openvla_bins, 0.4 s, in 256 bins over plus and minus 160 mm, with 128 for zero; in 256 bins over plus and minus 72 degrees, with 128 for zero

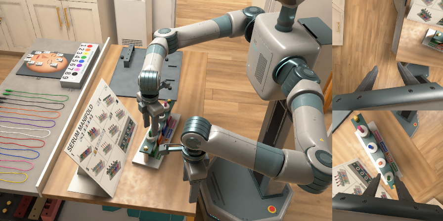R -64 77 1394, -1 72 69, 56 58 -59, 50. L 75 246 1055, -1 72 69, -19 -68 71, 71. Base. Camera 1181, 2 -72 -69

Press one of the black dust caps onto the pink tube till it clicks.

142 65 163 128 128 128 72 128 128 128 128 128 128 141 128 128 128
